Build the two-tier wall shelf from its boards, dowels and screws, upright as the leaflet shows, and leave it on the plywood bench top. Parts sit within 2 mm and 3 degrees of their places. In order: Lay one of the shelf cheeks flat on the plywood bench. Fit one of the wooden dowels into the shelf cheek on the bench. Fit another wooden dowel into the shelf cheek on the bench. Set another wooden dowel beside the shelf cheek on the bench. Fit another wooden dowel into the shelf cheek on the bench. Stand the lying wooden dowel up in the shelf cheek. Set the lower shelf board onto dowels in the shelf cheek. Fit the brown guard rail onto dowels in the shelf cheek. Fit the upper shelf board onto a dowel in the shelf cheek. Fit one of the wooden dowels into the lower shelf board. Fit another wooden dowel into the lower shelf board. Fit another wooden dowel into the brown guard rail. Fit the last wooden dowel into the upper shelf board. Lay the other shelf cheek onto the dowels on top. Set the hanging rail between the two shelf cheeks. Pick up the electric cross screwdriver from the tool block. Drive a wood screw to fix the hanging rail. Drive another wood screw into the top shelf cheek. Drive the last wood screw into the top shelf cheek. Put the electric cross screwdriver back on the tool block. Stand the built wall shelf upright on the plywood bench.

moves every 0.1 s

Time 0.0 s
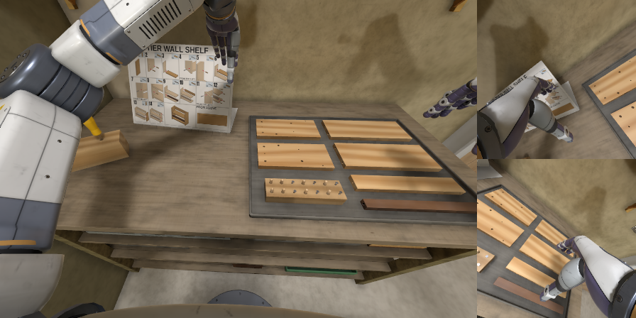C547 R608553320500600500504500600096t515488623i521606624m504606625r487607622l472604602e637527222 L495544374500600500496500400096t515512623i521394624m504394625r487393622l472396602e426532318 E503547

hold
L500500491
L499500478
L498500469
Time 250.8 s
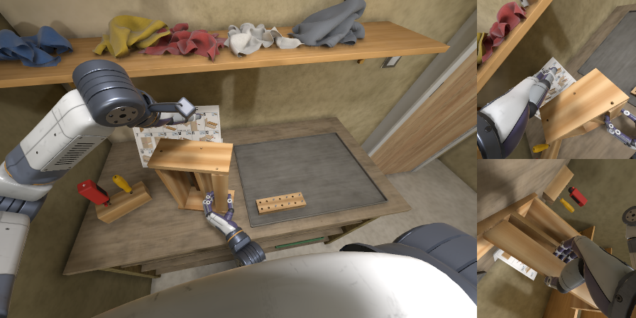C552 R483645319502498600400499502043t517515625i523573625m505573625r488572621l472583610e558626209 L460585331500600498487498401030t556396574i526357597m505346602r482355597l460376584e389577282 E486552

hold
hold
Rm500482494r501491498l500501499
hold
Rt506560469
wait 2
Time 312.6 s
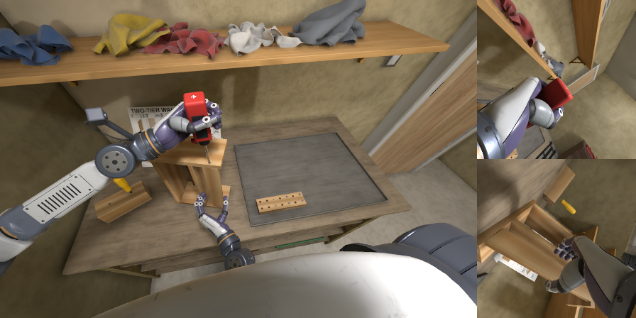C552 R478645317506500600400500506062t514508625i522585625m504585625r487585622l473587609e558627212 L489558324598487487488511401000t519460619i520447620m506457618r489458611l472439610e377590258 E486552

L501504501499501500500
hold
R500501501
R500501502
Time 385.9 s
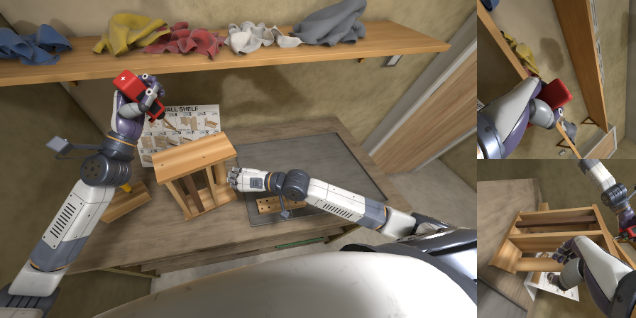C552 R500639334464566566407477472030t515524624i521569625m504569626r488570622l472572609e613608275 L454549341583460538551528419000t518460619i520447620m506457618r489458611l472439610e391615241 E486552

R517484522480501496500 L553494495500504495500e523509526
R518482524480500496500 L554496495500504496500e528511525
R519480525480498497500 L555499495499504496500e531511524
R520478524480497498500 L553502496499504497500e532511522
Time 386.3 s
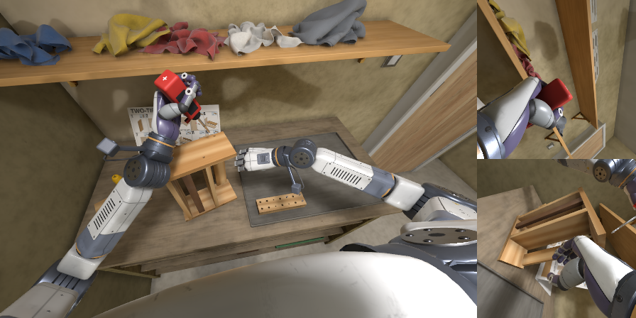C552 R509632344469586541405476479030t515524624i521569625m504569626r488570622l472572609e616596288 L479548339582453533548524416000t518460619i520447620m506457618r489458611l472439610e402620251 E486552

R521476524480497499500 L553506497498505497500e536512518
R523474524480496499500 L554509497498505497500e539512514
R524475523480494500500 L552512497498505498500e540512509
R526474522480493501500 L552515497497506499500e541512504
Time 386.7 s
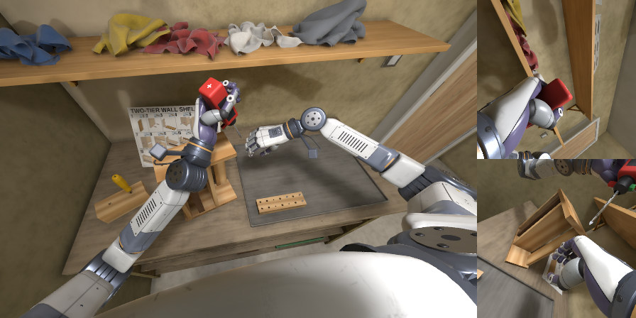C552 R518621353468594513406471480030t515524624i521569625m504569626r488570622l472572609e614590297 L501552338582451528543520412000t518460619i520447620m506457618r489458611l472439610e419625257 E486552

R527475520480493501500 L550519498497506499500e539511500
R529476519481493501500 L548522498497505500500
R530477517481492501500 L547525498496506501500
R528480515483492501500 L545527498496506502500
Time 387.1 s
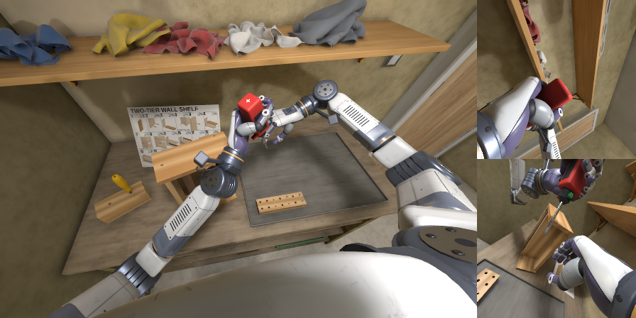C552 R530611359466593484409463479030t515524624i521569625m504569626r488570622l472572609e608587305 L521561337584451524535515408000t518460619i520447620m506457618r489458611l472439610e436630256 E486552

R523484512486494500500 L543530498497506503500e529506492
R516490508490496500500 L541533498497506505500e517501499
R508495503495498499500 L539535497496506506500e500495512
L536537497496506506500e489490523
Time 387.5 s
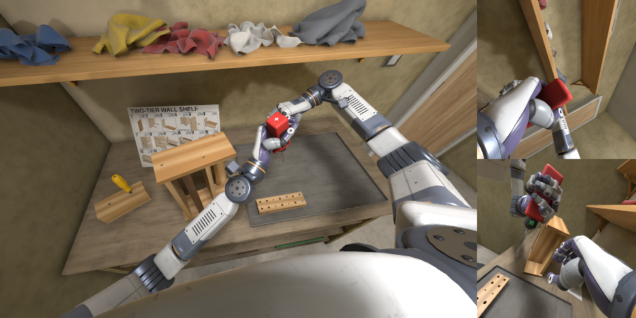C552 R536607362467590471411460479030t515524624i521569625m504569626r488570622l472572609e603585311 L538575336589458519526512404000t518460619i520447620m506457618r489458611l472439610e445630255 E486552

L532540498497506507500e490490523
L530541499498506509500e492489522
L529543498497506511500e495489519
R501500500 L527544498497506511500e495487522
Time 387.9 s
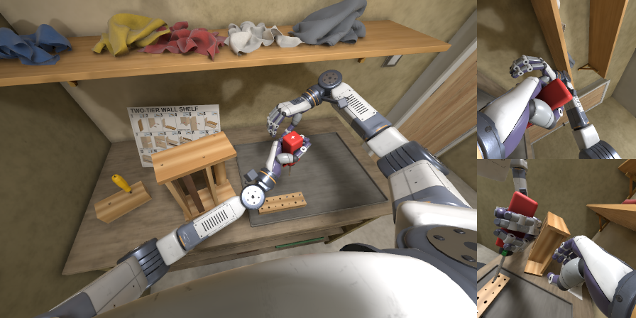C552 R536607362467590471410461479030t515524624i521569625m504569626r488570622l472572609e604585311 L551593335594470512517511402000t518460619i520447620m506457618r489458611l472439610e441626264 E486552

L526546497497506511500e496483527
L524544498498505511500
L522543498498505511500
L520541497498505510500
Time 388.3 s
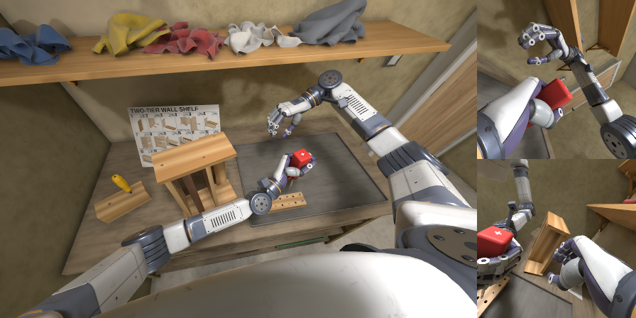C552 R536607362467590471410461479030t515524624i521569625m504569626r488570622l472572609e604585311 L561612334598483506507510401000t518460619i520447620m506457618r489458611l472439610e443621271 E486552

L514535498499504507500
L508530499499502505500
L502526500
L501521500
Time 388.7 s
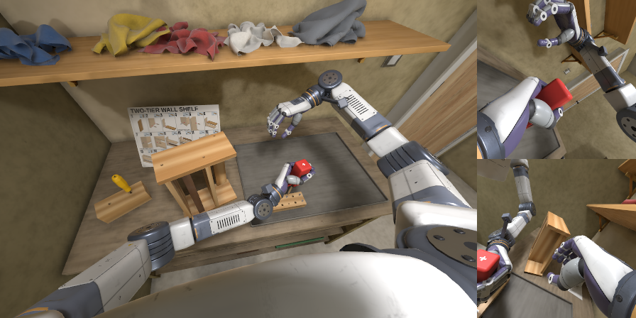C552 R536607362467590471410461479030t515524624i521569625m504569626r488570622l472572609e604585311 L564625333599489503504509401000t518460619i520447620m506457618r489458611l472439610e445620273 E486552

L500511500
hold
hold
L501502501
L502504502
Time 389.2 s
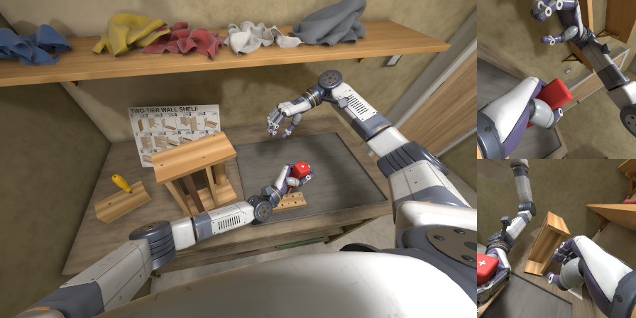C552 R536607362467590472410461479030t515524624i521569625m504569626r488570622l472572609e604585311 L564627333599489503504509401000t518460619i520447620m506457618r489458611l472439610e446619274 E486552

L502505502
L501505501
L500505500
L499505500
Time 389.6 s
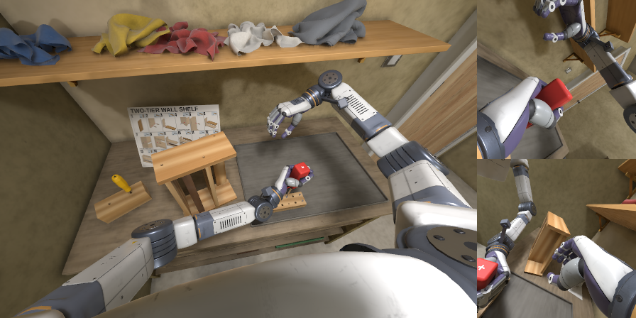C552 R536607362467590471410461479030t515524624i521569625m504569626r488570622l472572609e604585311 L565629334599489503504509401000t519460619i520447620m506457618r489458611l472439610e448619275 E486552

L500506500
L500507500
hold
L499505500
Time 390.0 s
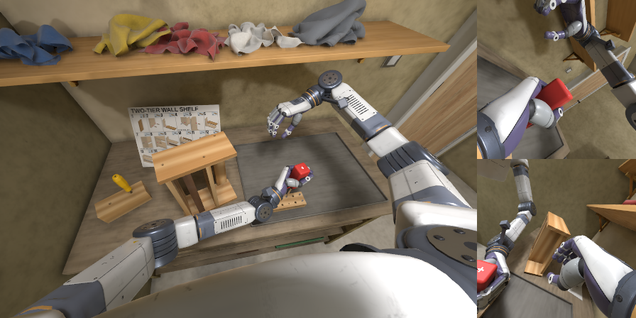C552 R536607362467590472410461479030t515524624i521569625m504569626r488570622l472572609e604585311 L565630334599489503504510401000t519460619i521447620m506457618r489458611l472439610e448619275 E486552

L499498500500500500500
L498492500e496499502
L499483500
L500476500
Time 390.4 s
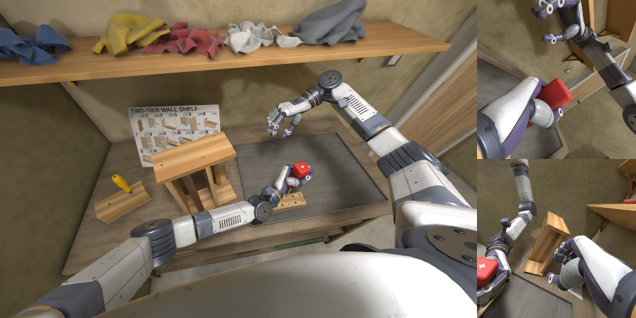C552 R536607362467590471410461479030t515524624i521569625m504569626r488570622l472572609e604585311 L565627334599489503504509401000t518460619i520447620m506457618r489458611l472439610e447619275 E486552

L500471499
L500470499e495502498
L500480500e496499502
Le499498502
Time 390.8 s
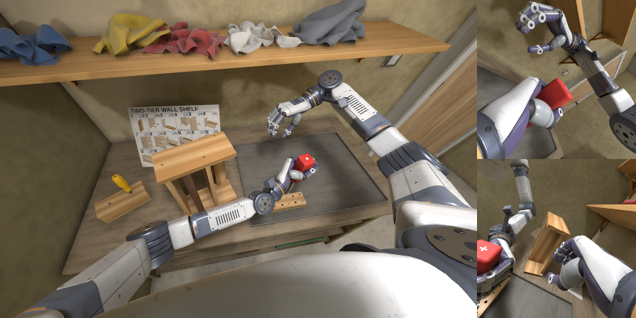C552 R536607362467590472410461479030t515524624i521569625m504569626r488570622l472572609e604585311 L565616334599489503504510401000t518460619i520447620m506457618r489458611l472439610e445620274 E486552

hold
hold
hold
hold
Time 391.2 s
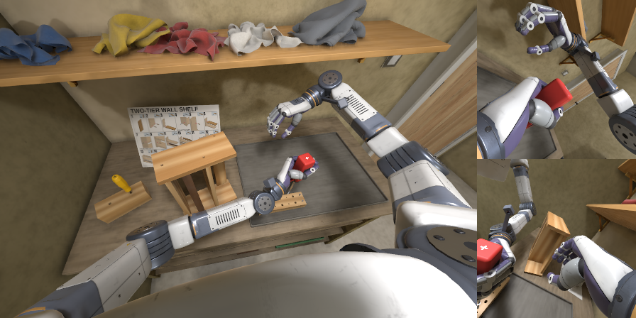C552 R536607362467590472410461479030t515524624i521569625m504569626r488570622l472572609e604585311 L565616334599489503504509401000t518460619i520447620m506457618r489458611l472439610e445620274 E486552

L499489499500500500500e496498504
L496477497501500499500e491494508
L489464492502500496500e484494508
L483458488503500493500e479493507
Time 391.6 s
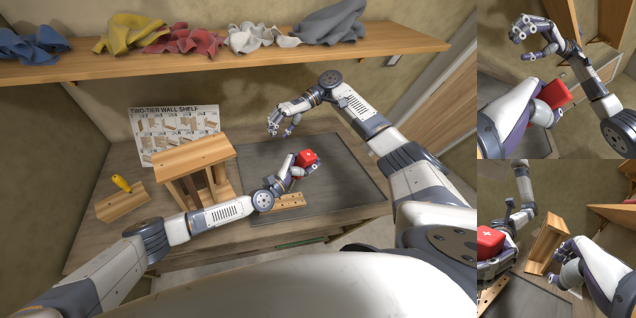C552 R536607362467590471410461479030t515524624i521569625m504569626r488570622l472572609e604585311 L563608332599486503505511401000t518460619i520447620m506457618r489458611l472439610e441618276 E486552

L478455485503501492500e477495504
L476453486503501492500e477494503
L475454489503501492500e476491506
L473454492502501491500e476489507
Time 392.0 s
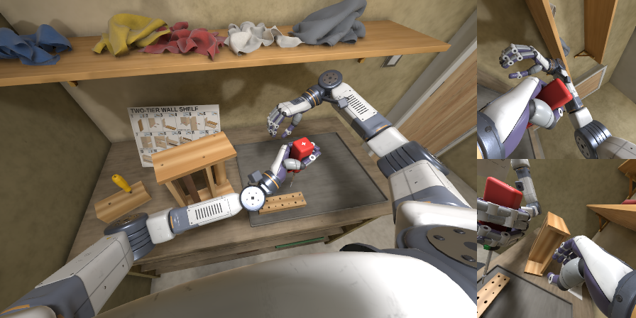C552 R536607362467590472410461479030t515524624i521569625m504569626r488570622l472572609e604585311 L553588327597475502505514401000t518460619i520447620m506457618r489458611l472439610e432615278 E486552

L471456495501501492500e476489506
L469456498501501493500e475487505
L467457502501502494500e473484506
L466458505500502495500e471480507
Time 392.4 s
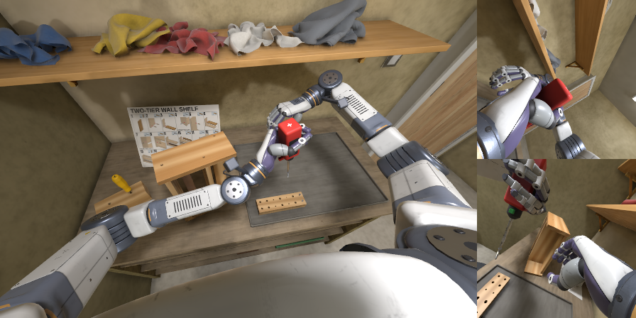C552 R536607362467590472410461479030t515524624i521569625m504569626r488570622l472572609e604585311 L540570326594465500505515401000t518460619i520447620m506457618r489458611l472439610e421610280 E486552

L464460509499503497500e468476508
L462463513499503499500e465471507
L460466517499504501500e462467505
L459468520499504502500e462465502
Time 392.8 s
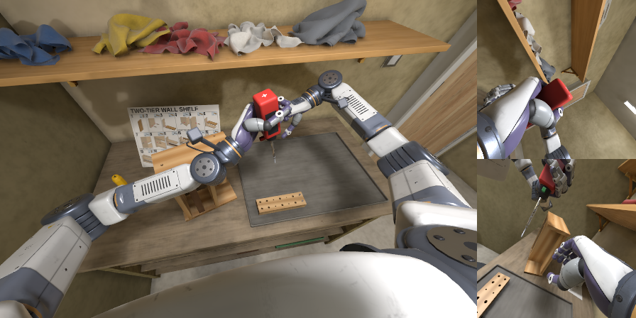C552 R536607362467590471410461479030t515524624i521569625m504569626r488570622l472572609e604585311 L525555330593463496501513401000t518460619i520447620m506457618r489458611l472439610e407598283 E486552

L458471523499504504500e462464499
L458475525499505506500e464465496
L457479528499505509500
L457482530500505512500
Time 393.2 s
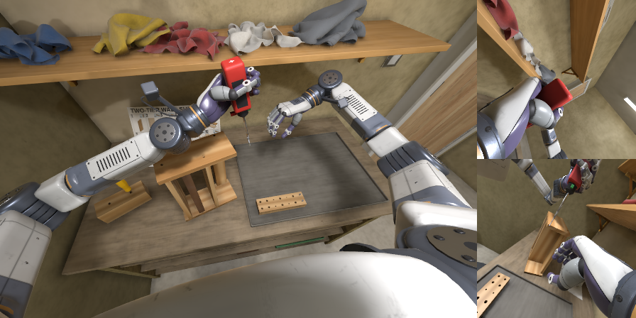C552 R536607362467590472410461479030t515524624i521569625m504569626r488570622l472572609e604585311 L507545341595470490493511401000t518460619i520447620m506457618r489458611l472439610e392584281 E486552

L461486529500505512500
L465491526500505512500
L474498520500504510500
L482504514501503507500
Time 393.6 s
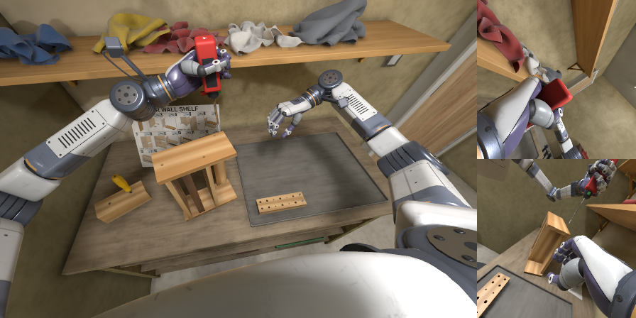C552 R536607362467590472410461479030t515524624i521569625m504569626r488570622l472572609e604585311 L493542351598485484485509402000t518460619i520447620m506457618r489458611l472439610e387577279 E486552

L492511507
L498515502500500502500
L500511500
L500504499
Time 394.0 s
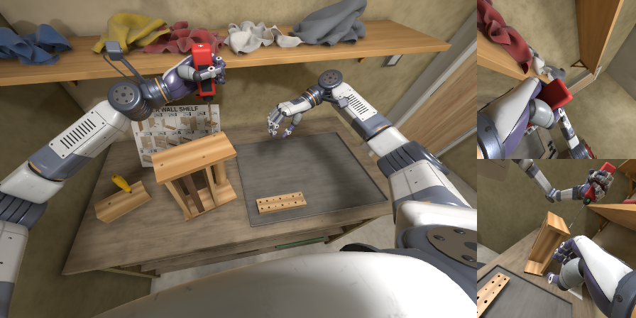C552 R536607362467590471410461479030t515524624i521569625m504569626r488570622l472572609e604585311 L490547353598489483484509402000t518460619i520447620m506457618r489458611l472439610e387580278 E486552

hold
hold
hold
L501501499
L502503499
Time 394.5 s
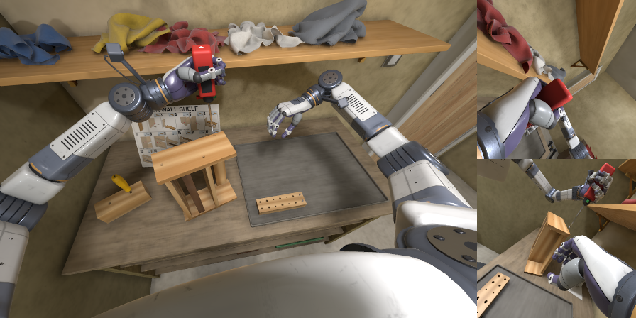C552 R536607362467590471410461479030t515524624i521569625m504569626r488570622l472572609e604585311 L491547352598489483484509402000t518460619i520447620m506457618r489458611l472439610e387581278 E486552

L502504499
L501505499
L500505500
L500504500
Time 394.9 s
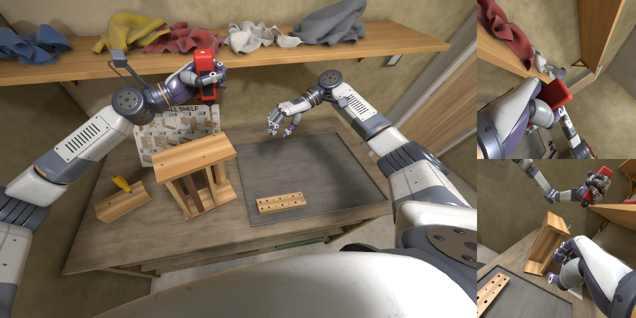C552 R536607362467590471410461479030t515524624i521569625m504569626r488570622l472572609e604585311 L491549352598489483484509402000t518460619i520447620m506457618r489458611l472439610e388582278 E486552

L500504500
L500504499
hold
hold
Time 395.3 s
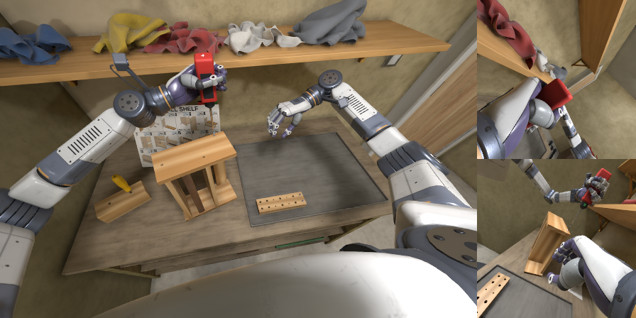C552 R536607362467590471410461479030t515524624i521569625m504569626r488570622l472572609e604585311 L491551352598488483484509402000t518460619i520447620m506457618r489458611l472439610e388584277 E486552

hold
L500499500
L500500500
L500503500
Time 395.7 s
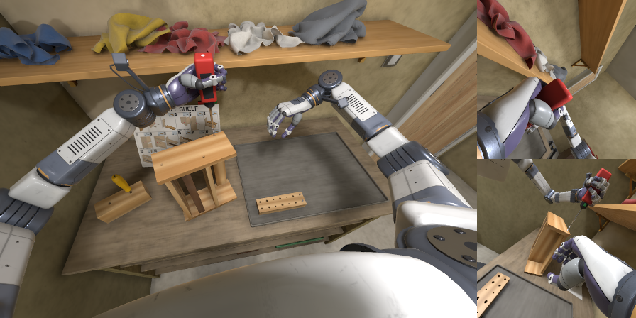C552 R536607362467590471410461479030t515524624i521569625m504569626r488570622l472572609e604585311 L491551352598489483484509402000t518460619i520447620m506457618r489458611l472439610e388584277 E486552

L500507500
L500509499
L500509499
L501508500
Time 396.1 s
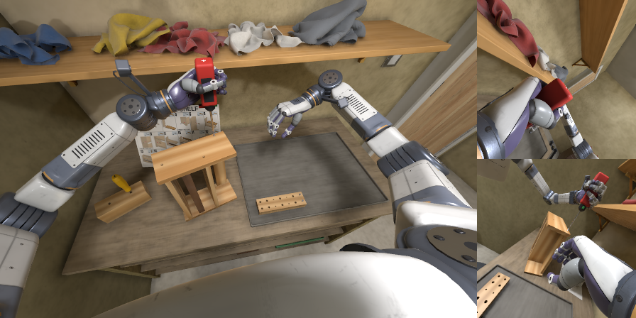C552 R536607362467590472410461479030t515524624i521569625m504569626r488570622l472572609e604585311 L491554352598489483484510402000t519460619i521447620m506457618r489458611l472439610e389586277 E486552

L501510500
L500512501e501506497
L499513502e502507497
L499513503e502508497
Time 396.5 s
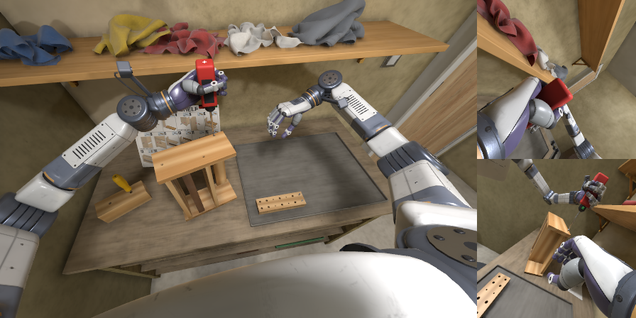C552 R536607362467590472410461479030t515524624i521569625m504569626r488570622l472572609e603585312 L491554352598490483484511402000t519459619i521447620m506457618r489458611l473439610e389587277 E486552

Le503509497
L499514504
hold
hold
